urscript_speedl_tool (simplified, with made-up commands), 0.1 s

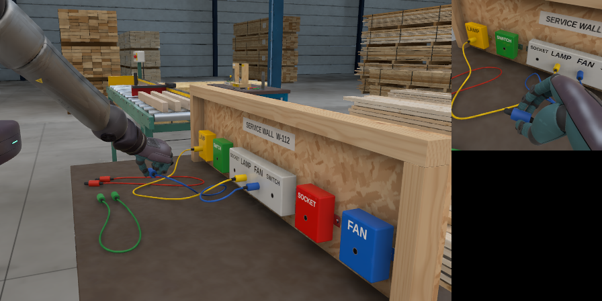R -189 292 1005, -17 84 51, 86 -12 49, 13, tips 15 31 124, 23 59 125, 6 60 125, -10 42 56, -22 42 51. Base. Camera 412, 0 23 97, 100 0 0

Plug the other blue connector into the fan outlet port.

speedl(in_tool([-0.174, 0.060, -0.108, -0.28, -0.13, 0.63]), a=5)
rq_move(255)
set_thumb([0.000, 0.000, 0.000])
set_index([0.000, 0.000, 0.000])
set_middle([0.000, 0.000, 0.000])
set_ring([0.000, 0.000, 0.000])
set_little([0.000, 0.000, 0.000])
set_base([0.000, 0.000, 0.00])
